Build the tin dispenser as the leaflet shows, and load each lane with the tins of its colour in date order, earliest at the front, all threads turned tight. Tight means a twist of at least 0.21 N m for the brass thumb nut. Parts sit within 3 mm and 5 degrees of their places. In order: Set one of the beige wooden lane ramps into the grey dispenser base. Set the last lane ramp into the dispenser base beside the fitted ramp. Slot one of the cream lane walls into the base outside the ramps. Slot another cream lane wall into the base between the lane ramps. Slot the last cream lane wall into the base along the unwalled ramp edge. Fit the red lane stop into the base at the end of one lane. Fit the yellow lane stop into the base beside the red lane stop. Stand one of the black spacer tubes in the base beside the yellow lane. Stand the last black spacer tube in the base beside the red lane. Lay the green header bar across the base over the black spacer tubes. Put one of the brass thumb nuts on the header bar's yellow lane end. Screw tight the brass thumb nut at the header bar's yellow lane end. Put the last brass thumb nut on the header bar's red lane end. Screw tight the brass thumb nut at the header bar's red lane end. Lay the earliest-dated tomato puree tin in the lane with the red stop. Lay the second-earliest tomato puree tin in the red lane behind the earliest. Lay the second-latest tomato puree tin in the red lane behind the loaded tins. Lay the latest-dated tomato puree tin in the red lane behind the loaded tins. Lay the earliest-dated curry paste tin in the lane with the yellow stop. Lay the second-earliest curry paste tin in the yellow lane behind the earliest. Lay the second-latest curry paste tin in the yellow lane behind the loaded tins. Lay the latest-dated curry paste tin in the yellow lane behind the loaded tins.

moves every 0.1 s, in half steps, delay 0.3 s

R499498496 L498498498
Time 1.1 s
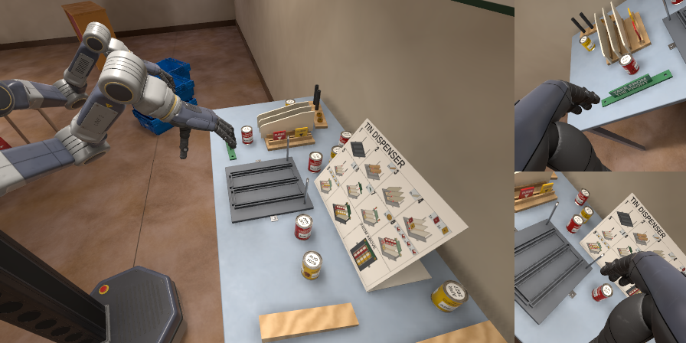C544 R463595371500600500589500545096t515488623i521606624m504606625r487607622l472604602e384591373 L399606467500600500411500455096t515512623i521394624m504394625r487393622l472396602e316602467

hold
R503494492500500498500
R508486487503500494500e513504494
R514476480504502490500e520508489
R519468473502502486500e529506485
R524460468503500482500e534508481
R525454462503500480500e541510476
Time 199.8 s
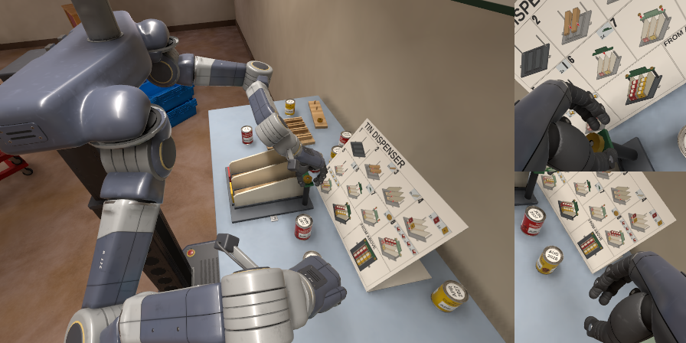C544 R516620291499600500575500566021t515529624i524565626m507565626r490540566l478539560e435611274 L535645385500600501402500481028t515475624i524432625m506431625r490460566l479461559e493591458

L452500518t492493499
L464500449t498497500
L501502421t500499500
L535502425
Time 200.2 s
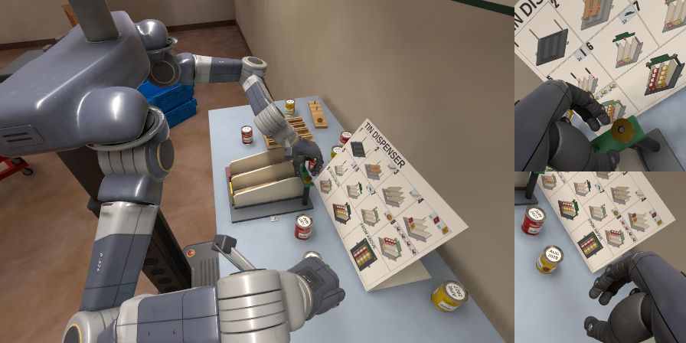C544 R515619293500600500575500566021t515529624i524565626m507565626r490540566l478539560e435611274 L529644396501600500402501480029t515476624i524431626m506432625r490460566l479461559e489591468

L541500483t500501500i500506499m500502500e507490485
L530498550i500501500e491490543
L491498578e478500569
L455498571
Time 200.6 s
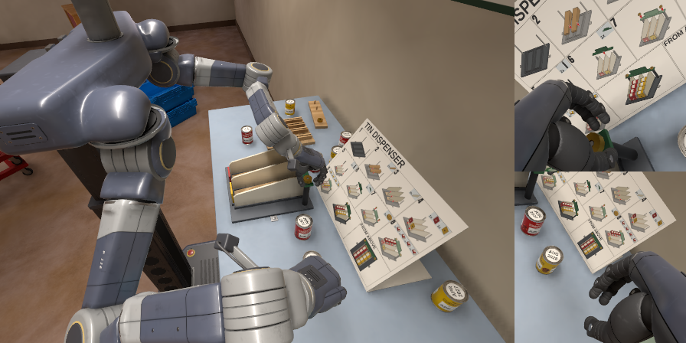C544 R516620291500600500575500566021t515529624i524565626m507565626r490540566l478539560e435611274 L535645385500600501402500481029t515475624i524431625m506431625r490460566l479461559e493591458

L452500520t491495500
L463500455t496497500
L496500451t499499500
L523498471500496502500e511496471
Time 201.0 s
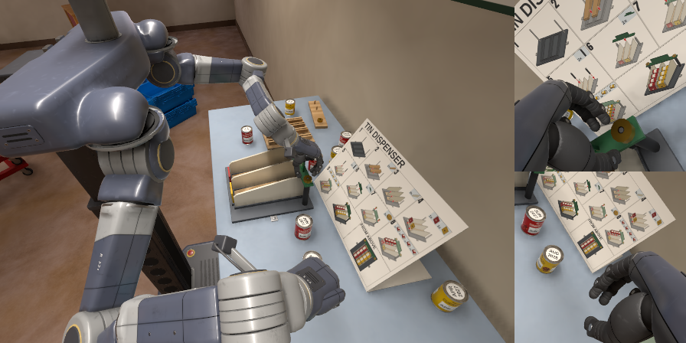C544 R515619293500600500575500566021t515529624i524565626m507565626r490540566l478539560e435611274 L529644396501600500402501480030t516476625i524431626m506431626r490460566l479461559e489592468

L520498487498458502500i501506499e515500450
L506498499498416500500e516510416
L498498502500400500500
L495500503500404500500
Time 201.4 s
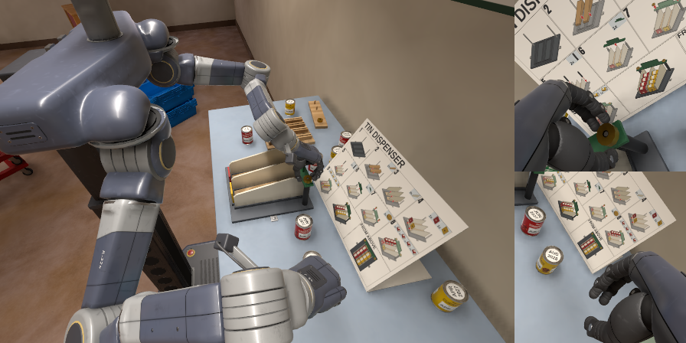C544 R516620292500600500575500566021t515529624i524565626m507565626r490540566l478539560e435611274 L532644390500600500406500466029t515475625i524431626m506431626r490460566l479461559e492592459

L496502501500434498500e503504438
L496506501502466500500
L497504504500486500500i500499500
hold
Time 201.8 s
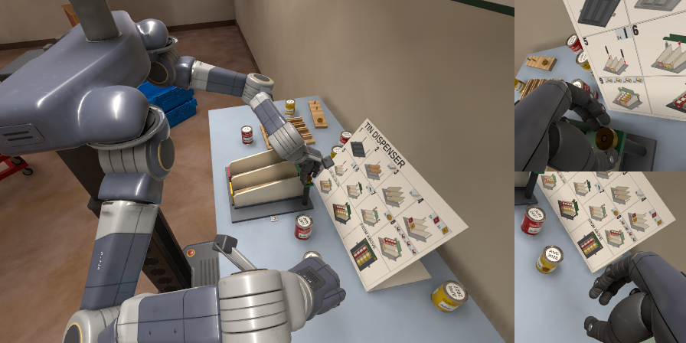C544 R515620292500600500575500566021t515529624i524565626m507565626r490540566l478539560e435611274 L532644390500600500446500416029t515475625i524432625m506431626r490460566l479461559e494595441

hold
Lr500499501
Lt500495500i500504500m500505500
Lt500494500i500505500m500506500
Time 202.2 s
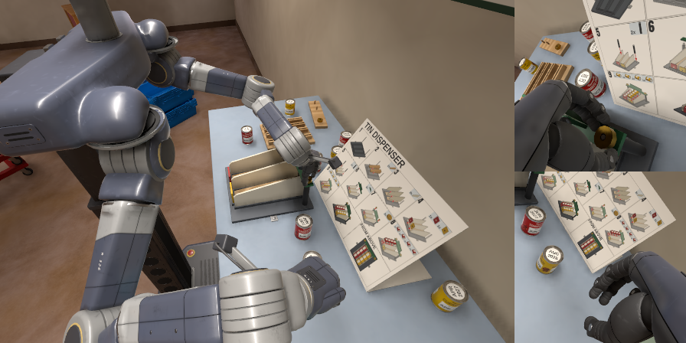C544 R515620292500600500575500566021t515529624i524565626m507565626r490540566l478539560e435611274 L532645390500600500452500412029t515475625i524431625m506431626r490460565l479461559e494595439

Lt500494500i500505500
Lt500499500i500505500m500501500
Lt500493498i499503499m500504498
Lt502480494i498508498m500510496r500500498l500499498
Lt503469488i497514495m500516493r500500497l501500497
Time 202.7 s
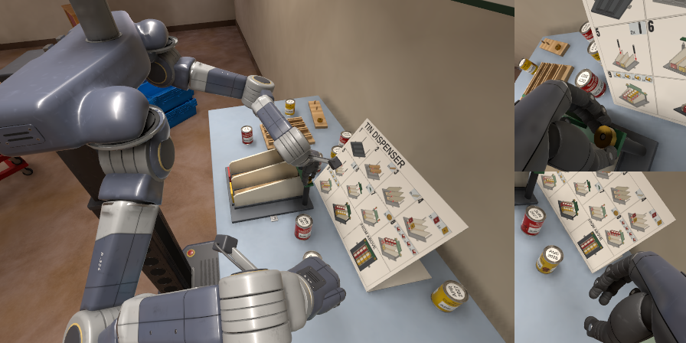C544 R515620292500600500575500566021t515529624i524565626m507565626r490540566l478539560e435611274 L532645390500600501452500412021t515471625i524436625m506436626r490460565l479461559e494595439

Lt504466485i498516494m499517492
L498498502500504500500t504465485i498516494r500500497l501499498
L500498502500524500500r500500497l501500498
L499498504500544500500i497516494l500500498
L497498504498552500500r500500497l500500498
L499498504498554500500
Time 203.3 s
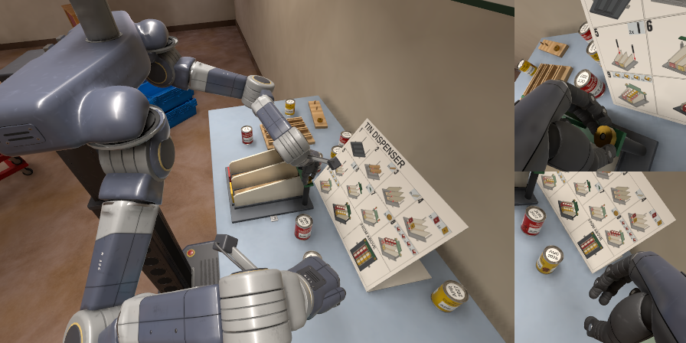C544 R515620292500600500575500566021t515529624i524565626m507565626r490540566l478539560e435611274 L532645390500600501445500417018t515470624i524437625m505437625r490460562l479460556e494595441

L502498502500556498500t499467485r500499497l500499498e497488550
L502498500500556498500
L502496500498556500500t494468486i498517494m501512495l500499498
L502496498498556500500e491486553
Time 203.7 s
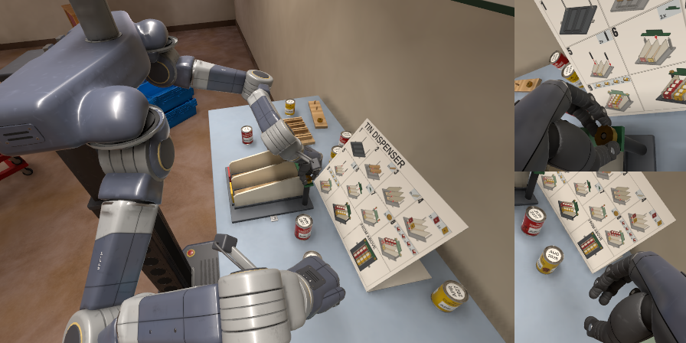C544 R515620292500600500575500566021t515529624i524565626m507565626r490540566l478539560e435611274 L532645390500600501416500445016t522469624i524437625m504440624r490460558l479460553e493594452

L500496498500556500500t492468486r499499499l500499499
L500496498500556500500
L500498498498556498500t491468485i497516494r499499499e483490552
L500496500498554498500
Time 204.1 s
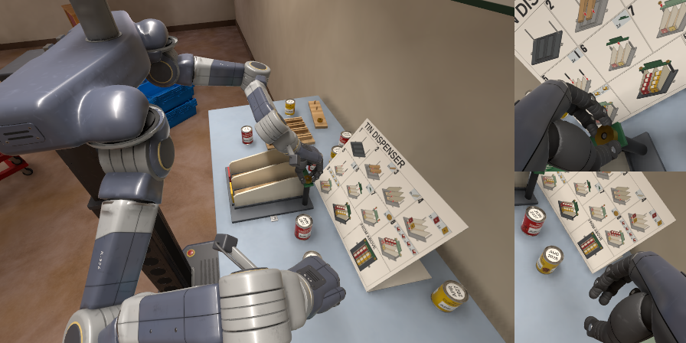C544 R515620292500600500575500566021t515529624i524565626m507565626r490540566l478539560e435611274 L532645390499600501401500483015t522469624i525437625m504440625r490459557l478459552e491592463

L500496500498538500500
L500498498498520500500t491468485m501513493r500498499
hold
hold
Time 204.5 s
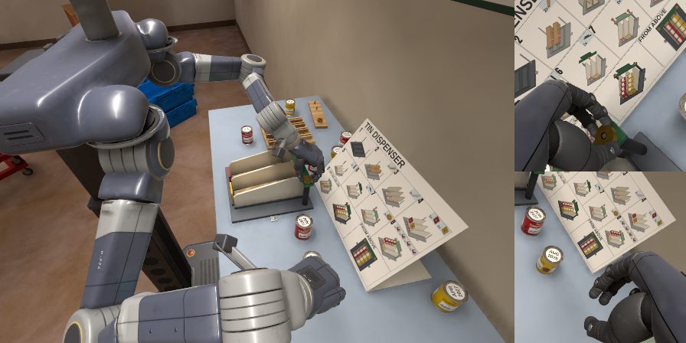C544 R515620292500600500575500566021t515529624i524565626m507565626r490540566l478539560e435611274 L532645390500600501402500519016t520469624i525437625m504440625r490458556l478459551e487590472

L500496500500502500500t491468486
hold
hold
hold
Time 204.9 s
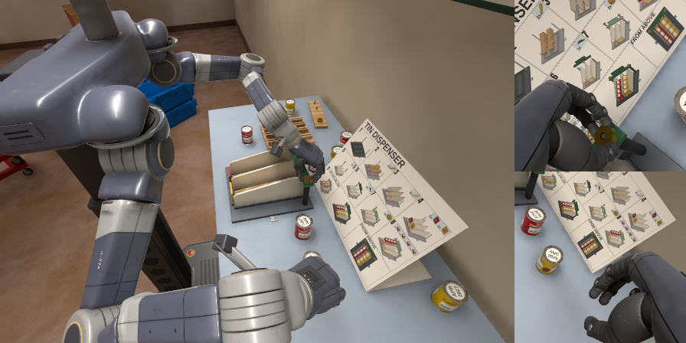C544 R515620292500600500575500566021t515529624i524565626m507565626r490540566l478539560e435611274 L532645390500600501402500522016t518469624i525437625m504439625r490457556l478458551e487590473

hold
Lt496480493i498509497m501509496
Lt500496499i500502499m500502499
Lt501501500i500499500m500499500
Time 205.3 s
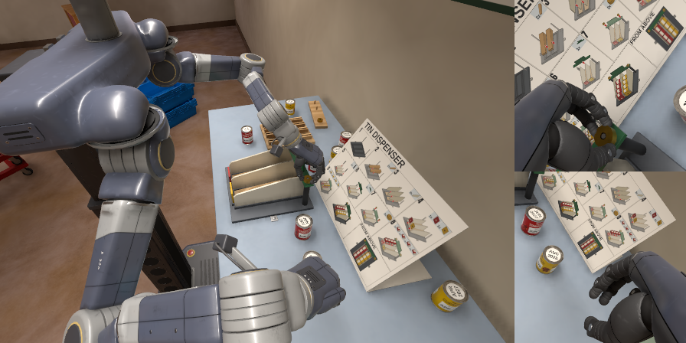C544 R515620292500600500575500566021t515529624i524565626m507565626r490540566l478539560e435611274 L532645390500600501402500522017t515469624i525437625m504439625r490457556l478458551e487590473

Lt500502500i500497500m500497500
Lt499502499i500496500m500496500
Lt499505499i500494500m500494500r500501501l500501501
Lt498504499i499497500m501495500r500501502l500501504
Lt499503500r500502506l500501503
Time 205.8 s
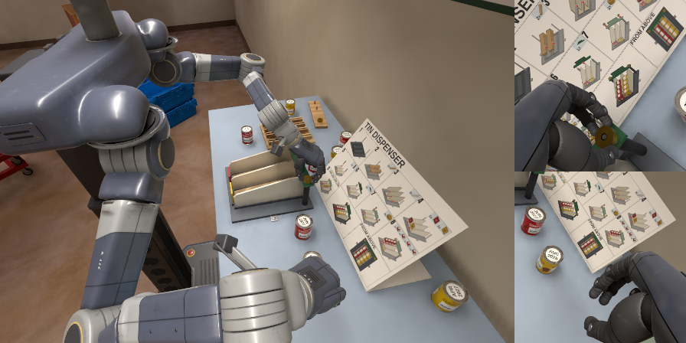C544 R515620292500600500575500566021t515529624i524565626m507565626r490540566l478539560e435611274 L532645390500600501403500522022t517473625i525435625m504436625r490457556l478458551e487590473

L498500502t499500500i499500500m502499500r500501504l501501506
Lr500501507l501501504
Lm501500500r500501505l501501504
Lr500501504
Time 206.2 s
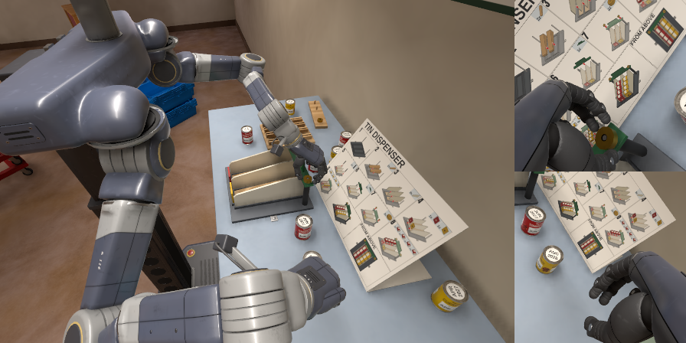C544 R515620292500600500575500566021t515529624i524565626m507565626r490540566l478539560e435611274 L532644390500600500403500523031t515477624i524431625m505431625r490459559l478460554e487590473

hold
Lr500500501l500500501
L496496501
L496494501498482500500
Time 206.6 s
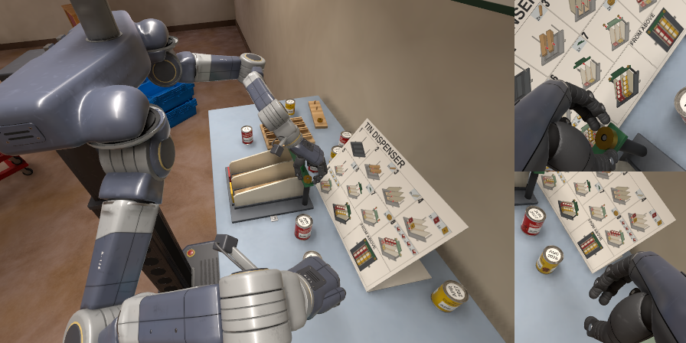C544 R515620292500600500575500566021t515529624i524565626m507565626r490540566l478539560e435611274 L532645390500600501403500523030t515476624i524431625m506431625r490460565l479461559e487590473

L498496502498440500500e521506451
L498500502500406502500
L498498500500394500500e528518397
L496498499502394500500
L496498501502396500500e511514398
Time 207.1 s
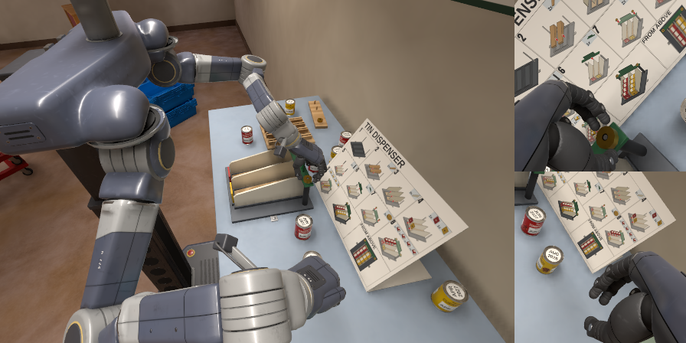C544 R515620292500600500575500566021t515529624i524565626m507565626r490540566l478539560e435611274 L532644390499600499400499492030t515476624i524431625m506431625r490460566l478461560e491592463

L495500503502412500500
L495502503502444500500
L495504503500472500500
hold
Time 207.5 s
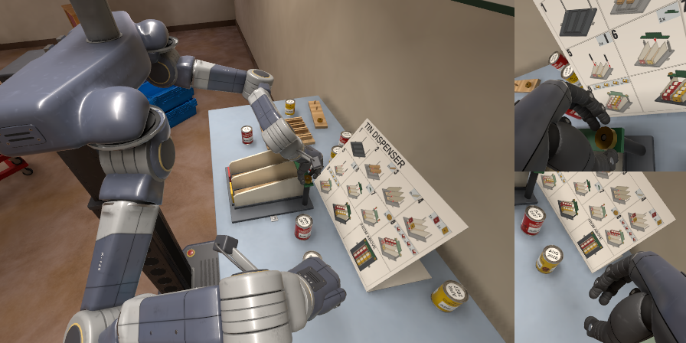C544 R515620292500600500575500566021t515529624i524565626m507565626r490540566l478539560e435611274 L532644390500600499435499424030t515476624i524431625m506431625r490460566l478461560e494595443

L500500502
L500500502
hold
Lt500496500i500504500m500505500
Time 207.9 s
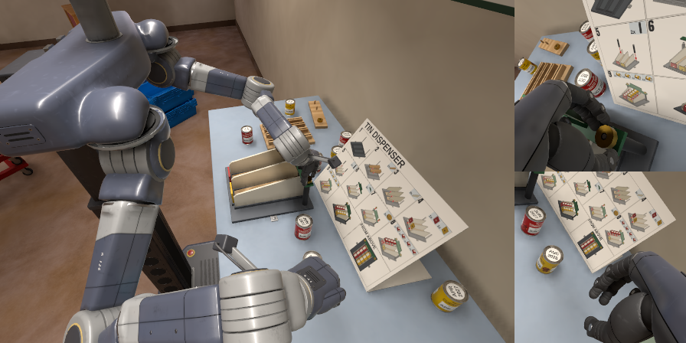C544 R515620292500600500575500566021t515529624i524565626m507565626r490540566l478539560e435611274 L532644390500600500451500413030t515476624i524431625m506431625r490460566l478461560e493596439

hold
Lm500505500
Lt500497500i500504500m500505500
L498500502t500502501m500500499
Li500504500m500500499
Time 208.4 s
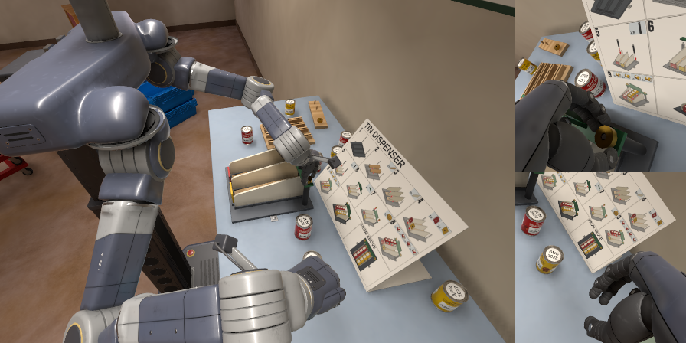C544 R515620292500600500575500566021t515529624i524565626m507565626r490540566l478539560e435611274 L532644390500600500451500413023t515473624i524435625m506435625r490460566l478461560e493596439

Lt501491498i499503499m500505498l501500499
Lt502477493i498509497m499512496r500500498l501500497
Lt503467486i497515494m499517493r500500497
Lt503470488
L498498502500508500500t501478493i498511497m500512496r500500497l501500497
L498498502500530500500t501477492i498512496m500513495r500500497
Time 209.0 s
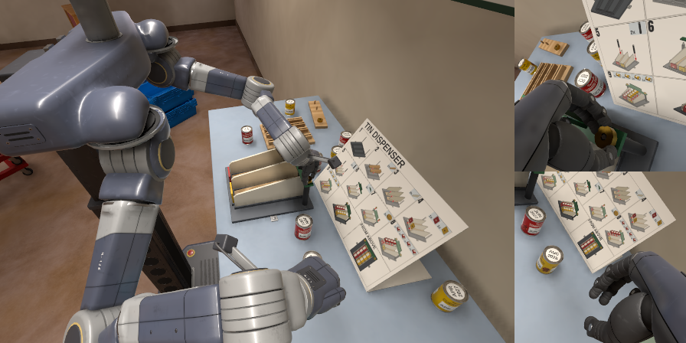C544 R515620292500600500575500566021t515529624i524565626m507565626r490540566l478539560e435611274 L532645390500600500451500413019t516471624i524437625m506437625r490460564l479461557e493596439

L498498502498548500500t500477492e503488543
L498500502498554500500t500473490i498514495m499514494r500500497l500500498
L500500500500556500500t500470488i498516494m499515493r500499497l500500498
L500500498498556500500t499469487i498518493
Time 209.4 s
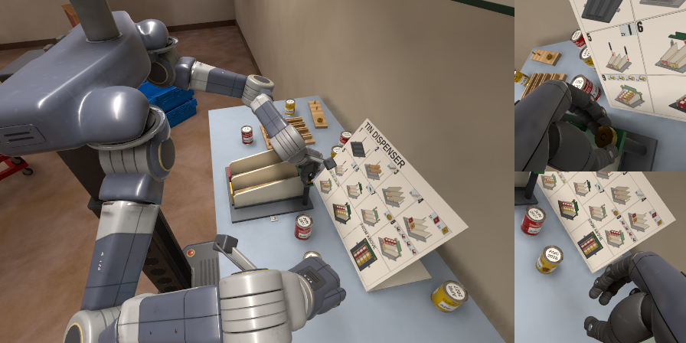C544 R515620292500600500575500566021t515529624i524565626m507565626r490540566l478539560e435611274 L532644390499600500435500424019t518471624i523437625m506438625r490460560l479461555e493595445

L500498498498556500500m500512494l500499498e493490554
L498498498498556498500t495469487r499499499
L499498496498548498500
L501498496498528500500t490471488r499499499l500499499
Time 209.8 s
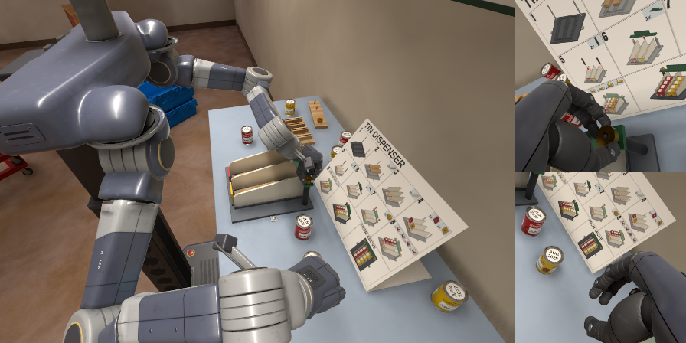C544 R515620292500600500575500566021t515529624i524565626m507565626r490540566l478539560e435611274 L532645391499600500410499457016t522470624i524436625m505442624r491460558l479461552e492593456

L501496494498512500500
L501496494498508500500t487471487m501509495r500498499
hold
L498500500500500500500t485471487l500499500
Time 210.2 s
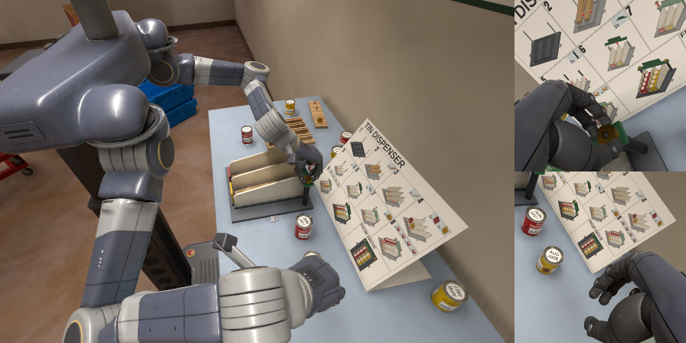C544 R515620292500600500575500566021t515529624i524565626m507565626r490540566l478539560e435611274 L532645391499600500403499477014t525469623i524436625m504443624r490459556l478459551e491593462

hold
Lt484471487
hold
hold
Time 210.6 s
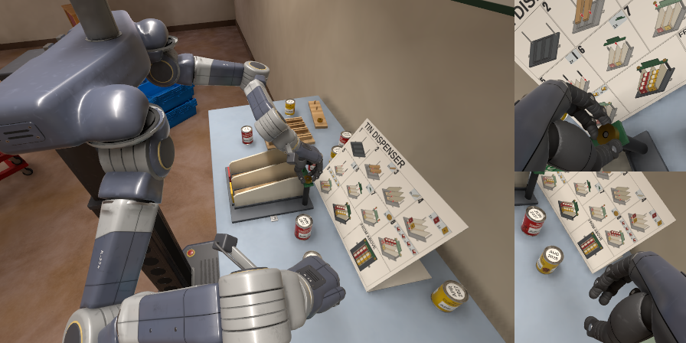C544 R515620292500600500575500566021t515529624i524565626m507565626r490540566l478539560e435611274 L532645391499600500403499477014t524469623i524436625m504443624r490457556l478458551e491593462

Lt486472488i498518494
Lt495487496i499509498m501504498
Lt501500500i499500500m500499500
Lt500502500i499498500m500498500
Lt499503500i499497500m500497500
Lt498503500i500497500m500495501
L498498498t496504500i500495500m500490501r500501502l500501502
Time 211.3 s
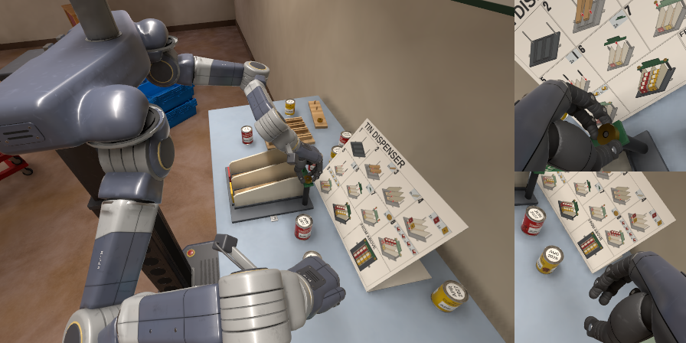C544 R515620292500600500575500566021t515529624i524565626m507565626r490540566l478539560e435611274 L532645391499600500403499477017t525470624i524434626m504443623r490457556l478458551e490593462

Lt493504501i500498500m501488502r500501504l501502503
Lt493502501m501489502r500503505l501502506
Li500501500m502496501r500501506l500501503
Lt497500500i500501500m501500500r500500504l500500502
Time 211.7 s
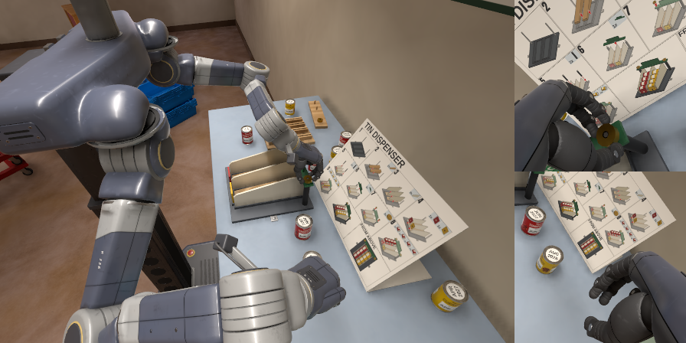C544 R515620292500600500575500566021t515529624i524565626m507565626r490540566l478539560e435611274 L532645391499600500402499478026t523474624i524430626m504436624r490458557l478459552e491593462

Lr500499503l500500502
Lr500500502
Lt499500500r500500502
L498498500l500500502
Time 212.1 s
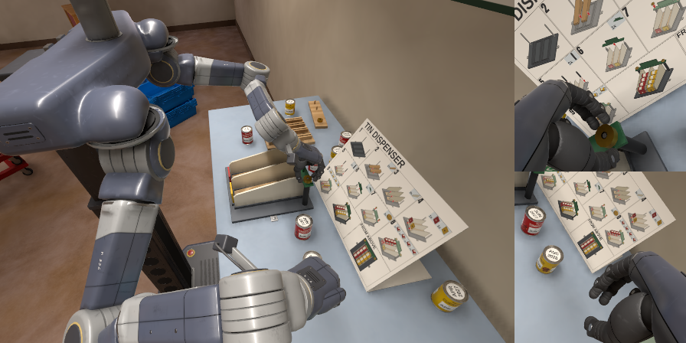C544 R515620292500600500575500566021t515529624i524565626m507565626r490540566l478539560e435611274 L532645391499600500402499478031t516476625i524430626m506430625r490459563l478460556e490593462

L500496498500500498500r500501501
Ll501500501
L498498500
hold
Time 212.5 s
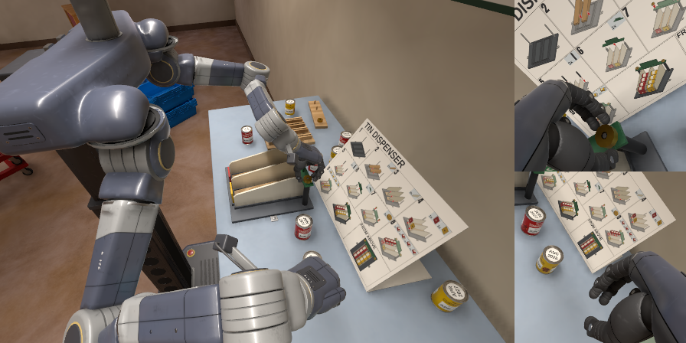C544 R515620292500600500575500566021t515529624i524565626m507565626r490540566l478539560e435611274 L532645390500600500402500478031t515476625i524431626m506430625r490459565l478460559e491593462

Ll500501501
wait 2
Lt500495500i500505500m500505500
hold
Lt500495500i500506500m500505500
Lt500500499i500506500m500505500
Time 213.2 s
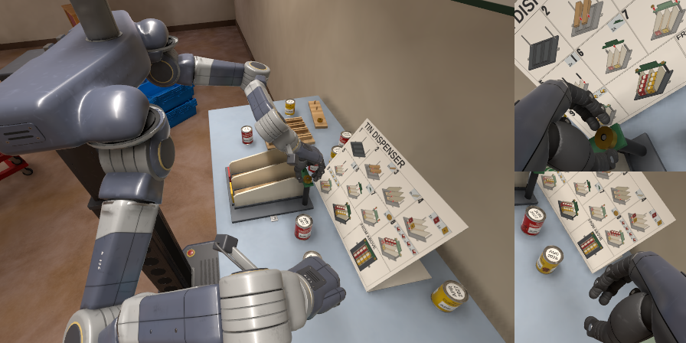C544 R515620292500600500575500566021t515529624i524565626m507565626r490540566l478539560e435611274 L532644390500600500402500478029t515475625i524431626m506431625r490460566l478461560e491593462

Li500504500m500505500
Lt500497499i500502499m500501499
Lt501482495i499507497m500505497r500499499l500499498
Lt503470490i498512495m500510495r500500497l501500497
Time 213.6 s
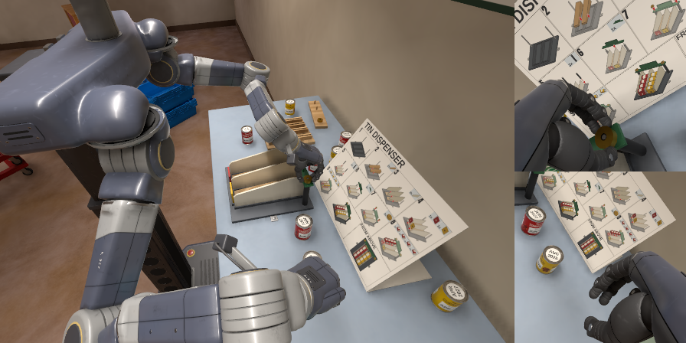C544 R515620292500600500575500566021t515529624i524565626m507565626r490540566l478539560e435611274 L532644390500600500402500478023t515474624i524437626m506437626r490460566l478461560e491593462

L496498501500506500500t504464486i497516494m499514494l501499497
L498498502500526500500t504466487r500500497l501499497
L500498502498544500500t504471490i497515495m500512495r500500497
L500498502498552500500t503477492i498513496m501509496r500500497l500500498e486486548
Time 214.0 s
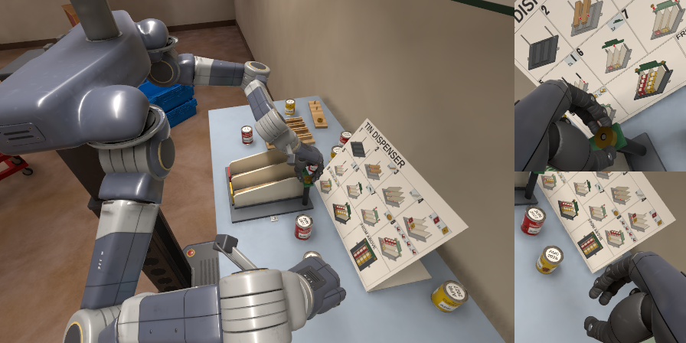C544 R515620292500600500575500566021t515529624i524565626m507565626r490540566l478539560e435611274 L532645390500600501402500480019t514471624i524437625m506437625r490460564l479461557e491593462

L498498502500554500500t501473490i498515495m501509496r500500497l500500498
L498498500500556500500t498470488i498517494m500510496r500500497l500500498
L496498497498554500500t496468486i498520492m500510495l500499498e483486538
L496498497498548500500r500499498l500499498
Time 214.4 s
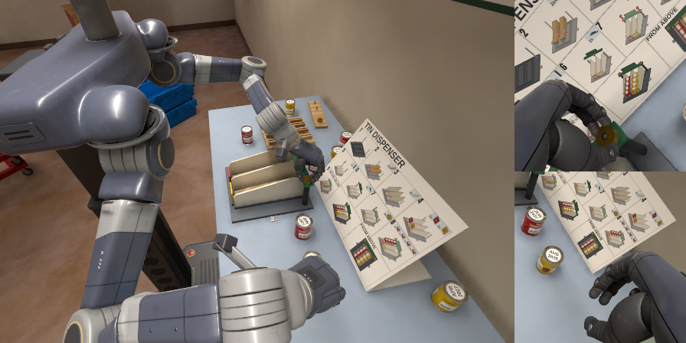C544 R515620292500600500575500566021t515529624i524565626m507565626r490540566l478539560e435611274 L532645391499600500401499517018t521470624i523435626m506440624r490460560l479460555e487591472

L497496495498540498500t492469486l500499498
L495496495500524498500t490470487r500499498
hold
Lt487471487r499499499
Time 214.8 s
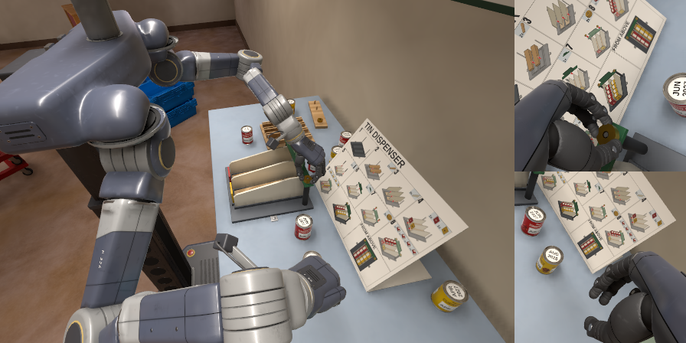C544 R515620292500600500575500566021t515529624i524565626m507565626r490540566l478539560e435611274 L532645391500600500413500550015t525468624i525436625m505442624r490459558l478459552e484588479

hold
L496498499500500500500t485470487m500507496r499498499
hold
Lt484470487
